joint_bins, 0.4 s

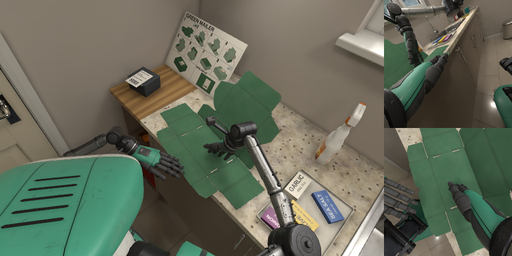R joints 78 44 -62 97 90 -94 45, 461 -111 967, -62 17 -77, 78 25 -58, 32, tips 55 104 74, 27 144 97, 4 159 95, -17 147 95, -40 121 88. L joints 24 46 -24 126 88 -69 -30, 362 57 909, -9 -33 -94, -23 93 -30, 29, tips 55 -104 74, 27 -143 97, 4 -153 102, -18 -145 97, -40 -124 84. Torso joints 235. Base. Camera 6 -211 1708, 61 24 -76, 42 -90 5

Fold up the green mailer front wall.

128 129 128 130 128 128 129 44 128 128 128 128 128 128 128 124 133 129 126 130 128 126 130 128 128 128 128 128 128 128 78 128 128 128 128 128 128 128 128 128 128 128 128 128 128 128 128 128 128 128
